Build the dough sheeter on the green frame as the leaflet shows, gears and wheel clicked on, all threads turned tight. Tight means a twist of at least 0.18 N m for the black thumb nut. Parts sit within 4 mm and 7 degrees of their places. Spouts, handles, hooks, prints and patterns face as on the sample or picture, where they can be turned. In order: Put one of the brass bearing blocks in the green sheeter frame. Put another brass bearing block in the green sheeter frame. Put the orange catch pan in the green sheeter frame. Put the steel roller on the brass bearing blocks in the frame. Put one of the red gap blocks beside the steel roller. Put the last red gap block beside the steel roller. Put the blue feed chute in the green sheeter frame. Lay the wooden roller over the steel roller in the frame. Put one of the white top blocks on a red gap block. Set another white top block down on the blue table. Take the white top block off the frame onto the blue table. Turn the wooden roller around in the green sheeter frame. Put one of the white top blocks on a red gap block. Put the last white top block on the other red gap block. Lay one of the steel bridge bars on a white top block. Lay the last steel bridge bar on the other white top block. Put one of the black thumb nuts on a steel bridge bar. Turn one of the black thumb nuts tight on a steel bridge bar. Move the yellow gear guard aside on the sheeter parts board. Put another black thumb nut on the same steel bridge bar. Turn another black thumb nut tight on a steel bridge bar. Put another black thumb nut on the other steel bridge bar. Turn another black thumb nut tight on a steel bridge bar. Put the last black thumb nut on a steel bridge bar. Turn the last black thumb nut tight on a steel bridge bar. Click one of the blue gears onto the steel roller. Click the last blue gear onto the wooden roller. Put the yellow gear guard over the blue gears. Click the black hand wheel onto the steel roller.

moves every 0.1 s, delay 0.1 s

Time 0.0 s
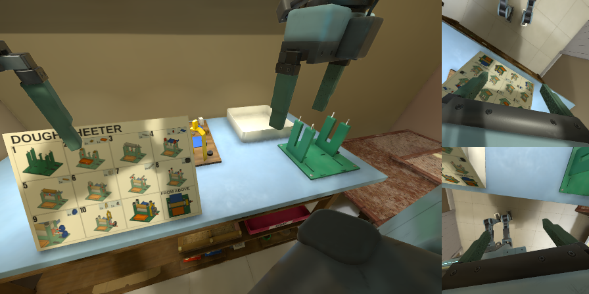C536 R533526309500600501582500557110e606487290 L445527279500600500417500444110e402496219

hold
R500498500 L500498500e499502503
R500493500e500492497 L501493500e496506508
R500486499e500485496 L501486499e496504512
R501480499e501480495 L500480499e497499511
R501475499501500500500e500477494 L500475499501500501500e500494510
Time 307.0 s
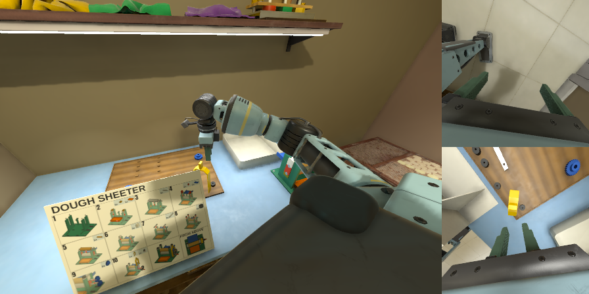C536 R488599371500600500504500600029e558561345 L436760181501600500417501444110e444630166

B516508537
B522512551
B525513558
B525513557
B521511549
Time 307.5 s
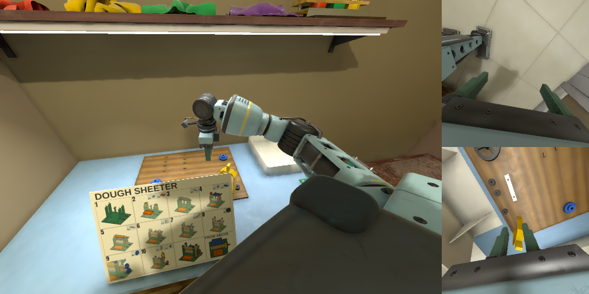C536 R488599371500600499504501600029e563561343 L437760181501600500417501444110e445629166

B514507534
B506503515
hold
hold
hold
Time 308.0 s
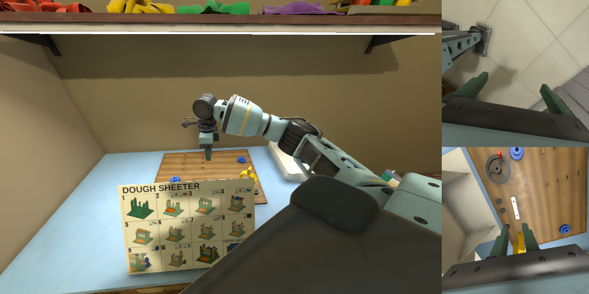C536 R488599371500600500504500600029e558561345 L436760181501600500417501444110e444630166

hold
hold
hold
hold
hold
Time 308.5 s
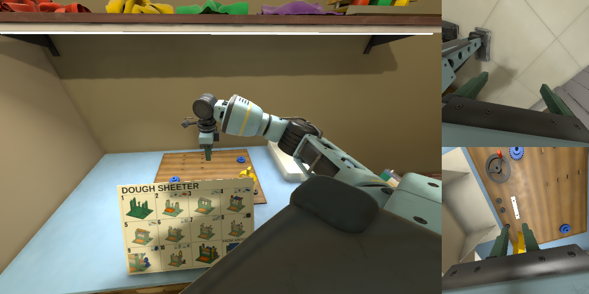C536 R488599371500600500504500600029e559561345 L436760181501600500417501444110e445629166

Re503489501
Re504481502
Re504479501
Re503481501
Re502481500
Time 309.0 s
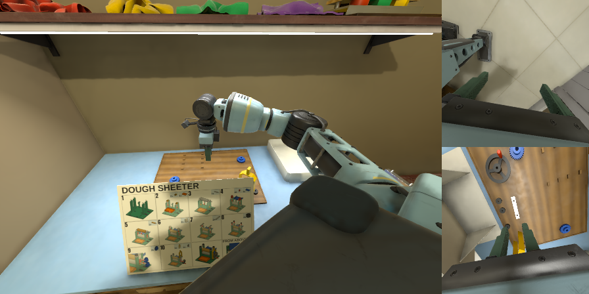C536 R488599371500600500504500600029e560555346 L436760181501600500417501444110e445630166

R501501500e502482500
Re501480500
Re500482499
hold
R500499500e500493500
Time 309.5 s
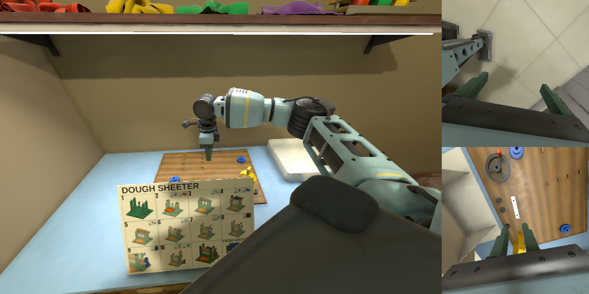C536 R488599371499600500504500600029e561544346 L436760181501600500417501444110e444630167

hold
hold
hold
hold
R500508500
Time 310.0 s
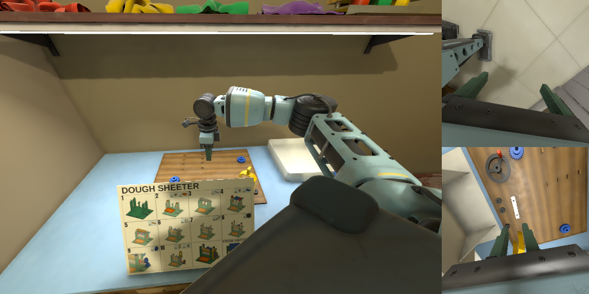C536 R488599371499600500504500600029e561542345 L436760180501600500417501444110e445629166

R500516500
R500529500
R499538500
R499545500
R499547500e494518500
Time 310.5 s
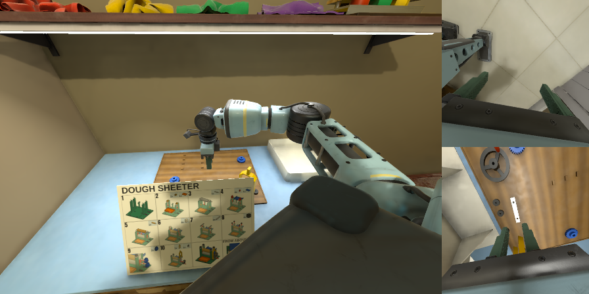C536 R488613371500600500504500600029e560548346 L437760180501600500417501444110e445629166

R500549499
R500547499
R500543499500500499500
R499534500
R499523500
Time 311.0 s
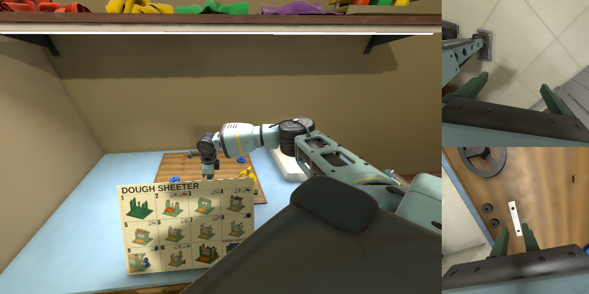C536 R487640371501600500504500600029e556561345 L436760181501600500417501444110e445629166

R500515500
R500508500
R501505500
R500502500
R500501500
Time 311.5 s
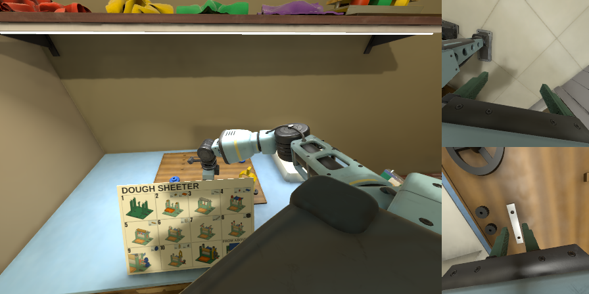C536 R488645371501600500504500600029e555564345 L436760181501600500417501444110e445629166

hold
hold
R502505500
R503511500500500501500e501502499
R503515501
R501514501
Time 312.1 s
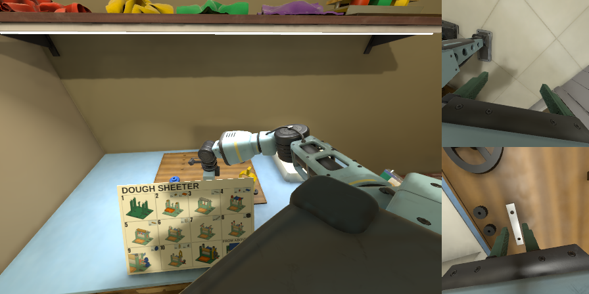C536 R488647371500600500504500600029e555565345 L436760181501600500417501444110e445630166

R500512499
R500507500
R500504500
hold
hold
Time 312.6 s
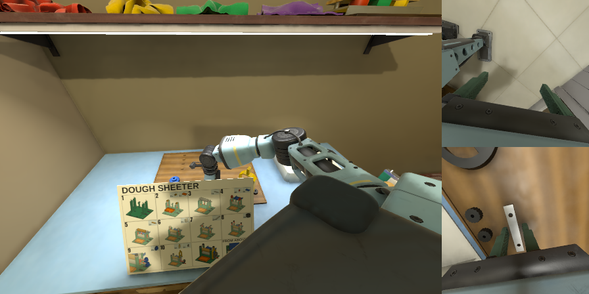C536 R488653371500600500504500600029e554567344 L436760181501600500417501444110e445630167

R500499500500500500482
hold
R500500500
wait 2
R500500500500499500493
hold
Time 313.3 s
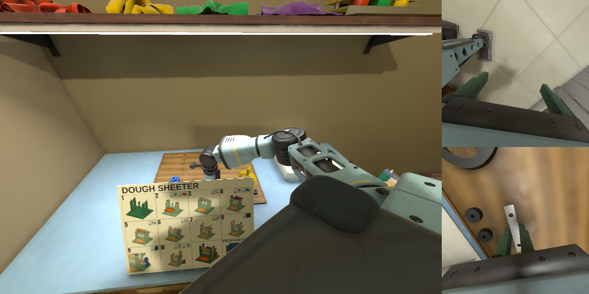C536 R488653371500600500504500600017e554567344 L436760181501600500417501444110e445630166

hold
R500492500500502500500
R500483503500503500500
R501475512500506500500
R506473521500509500500
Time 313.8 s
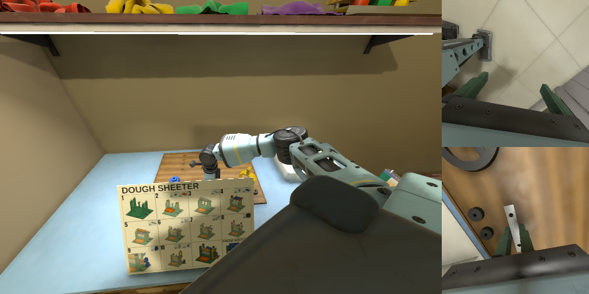C536 R488649371500600500505500600017e555566344 L436760181501600500417501444110e445630166

R517475523500511500500
R529478520500512500500e523486501
R541479515500513500500e534485499
R547479510500514500500e541486496
R550479507500514500500e544488493
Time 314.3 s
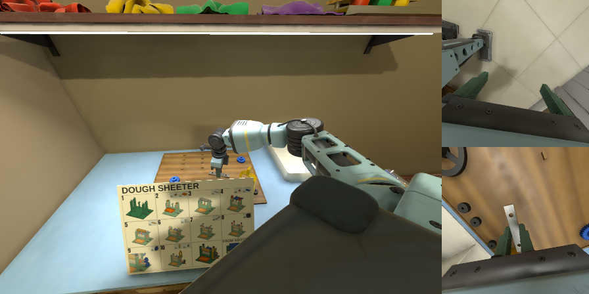C536 R501636382500600500526500597017e565559345 L436760181501600500417501444110e445630166

R550481504500514499500e543489490
R550480504500514500500
R550480505500515500500
R551481505499515500500
R550481504499514499500
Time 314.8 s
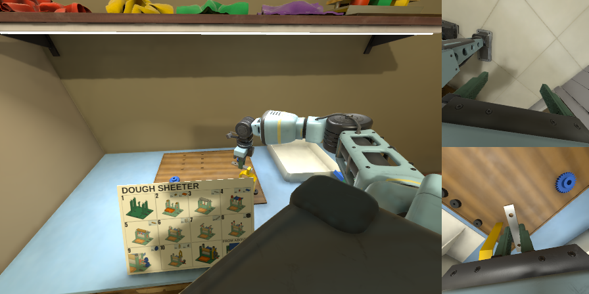C536 R528625385499600501551500586017e588553339 L436760181501600500417501444110e445629166

R550480504500514499500
R550480504500514500500
R551480505500514500500
R550480505500514500500
R550480505500514499500
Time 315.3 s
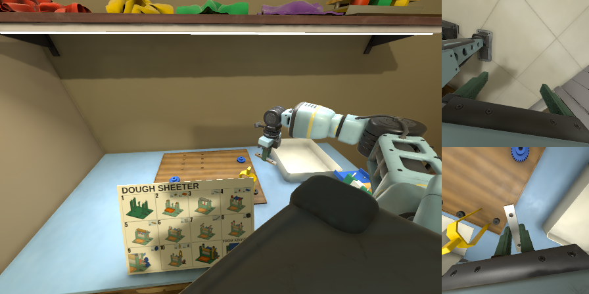C536 R556614387499600500572500569017e606551328 L436760181501600500417501444110e445630166

R550480505500514499500
R550481505500514500500
R550481505500514500500
R548481505500514499500
R544482504500513499500
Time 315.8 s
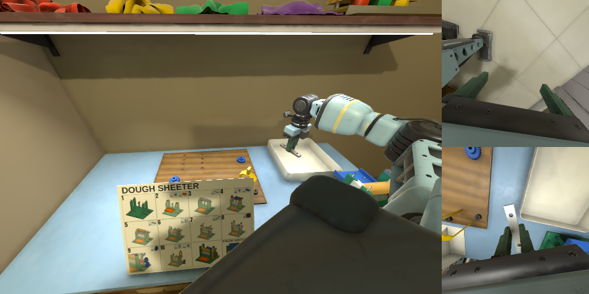C536 R584604389499600500588501547017e616550319 L436760181501600500417501444110e445630166

R532487503500509500500
R520492502500506500500
R510496501
hold
hold
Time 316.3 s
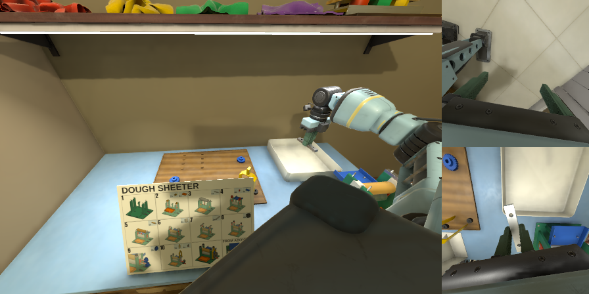C536 R600598391499600500595501533017e618549316 L436760181501600500417501444110e445630166

hold
B498501495
B494504482
B489507464
B484510449
B482512441
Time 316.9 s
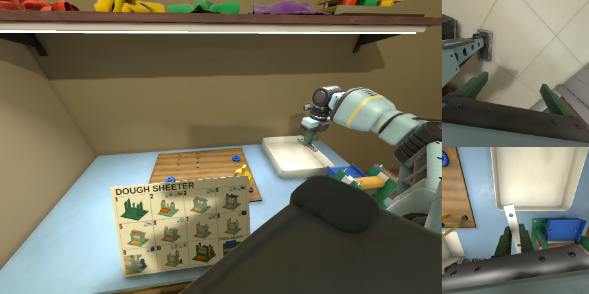C536 R600598390500600499594500533017e618549315 L436760180501600500417501444110e445629165

B482512442
B485511450
B489508465
B495503483
hold
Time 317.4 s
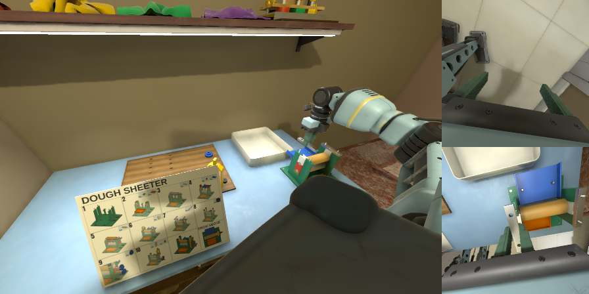C536 R600597391499600500594501533017e618549317 L436760181501600500417501444110e445630167

hold
hold
hold
hold
hold
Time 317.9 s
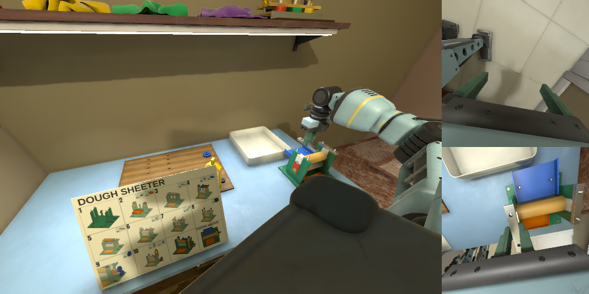C536 R600598391499600500594501533017e618549316 L436760181501600500417501444110e445630166

hold
hold
hold
R499506501
R499513502
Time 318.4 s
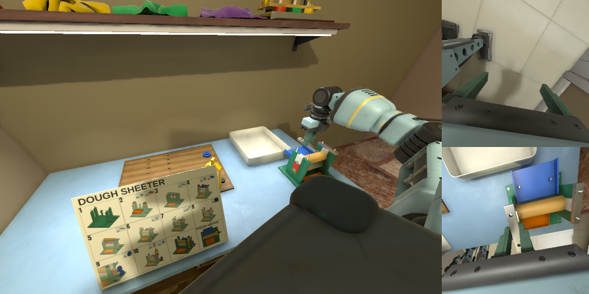C536 R600598391499600500594501533017e618549316 L436760181501600500417501444110e445630166

R499514501
R499511500
R500508500
R500505500
hold
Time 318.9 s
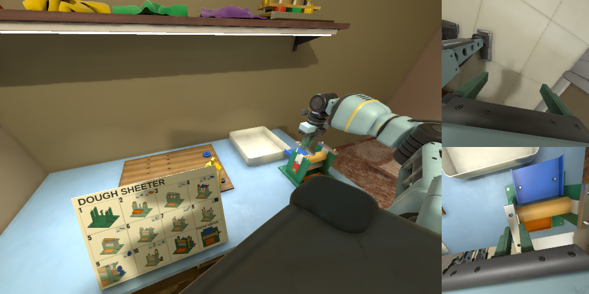C536 R599604391500600500594500533017e618550317 L436760181501600500417501444110e445630166

R500500500
R500500500
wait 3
R500500499
R499502498501501500500
R499504498
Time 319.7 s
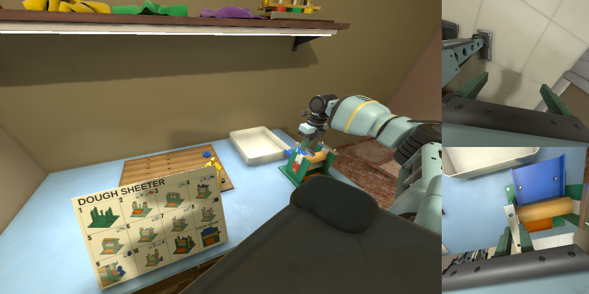C536 R599605391499600500595500533017e618550316 L436760181501600500417501444110e445630166

R500505499
R500505500
R499505501
R499505500
R500505500
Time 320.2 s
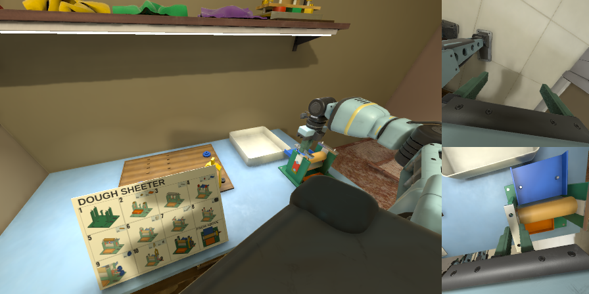C536 R599608391499600501595500532017e619550316 L436760181501600500417501444110e445630166

R500505500
R500505500
R500505500
R500506499
R500506499
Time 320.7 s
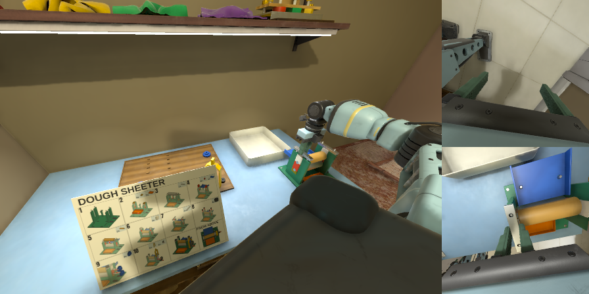C536 R599611391500600501595500532017e618551316 L436760181501600500417501444110e445630166

R500505500
R500504500
R500505500
hold
hold
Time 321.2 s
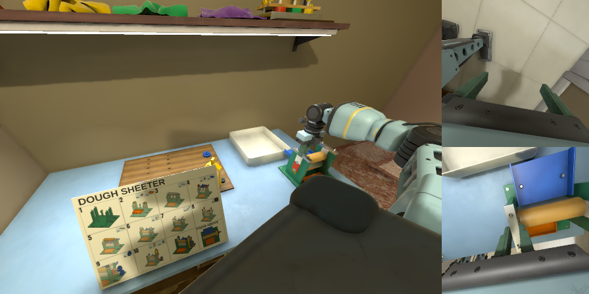C536 R599613391500600501595500532017e618551317 L436760181501600500417501444110e445630166

R500500500
hold
hold
hold
R500500500500500500510
R500500500500500500509
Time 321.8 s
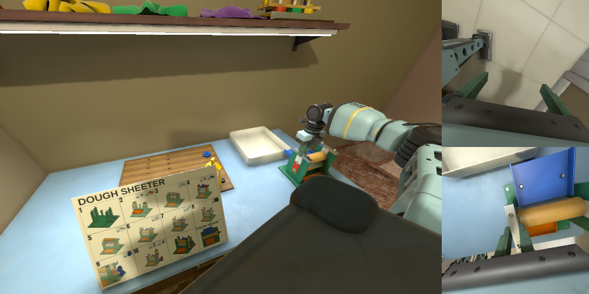C536 R599613391500600501595500532017e618551316 L436760181501600500417501444110e445630166

hold
hold
R500498500
R500493500500499500500
R496487499500497500500
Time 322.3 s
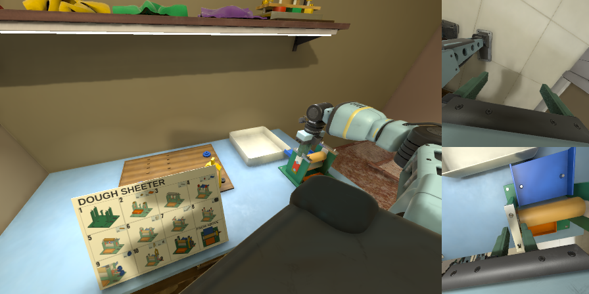C536 R599612391500600501595500533026e618551316 L436760181501600500417501444110e445630166

R486482495500491500500
R476480491500485500500
R469483489500483500500
R465487487500482500500
R463489486500482500500
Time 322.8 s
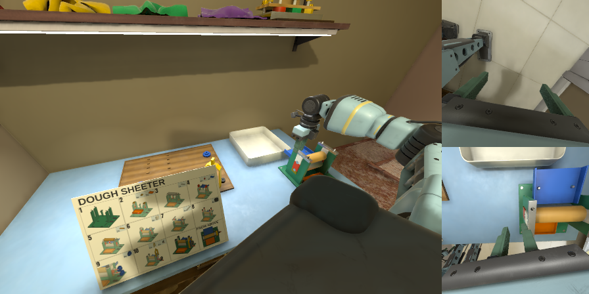C536 R588603387500600501585500553026e619550316 L436760181501600500417501444110e445630166

R463491486500482500500
R463492487499482500500
R463492487499482500500
R463491486500482500500
R463492486500482500500
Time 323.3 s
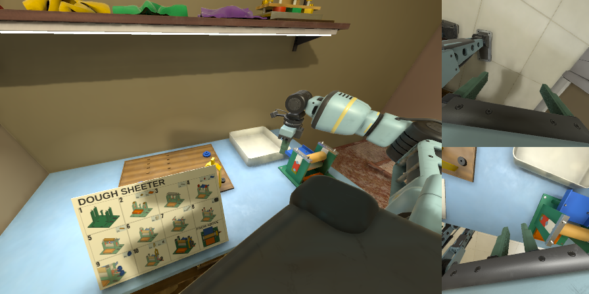C536 R567598379500600501562499579026e616550319 L436760181501600500417501444110e445630166

R463492486499482500500
R463492486499482500500
R463492487500482500500e486495513
R463492487500482500500
R463491486500482500500
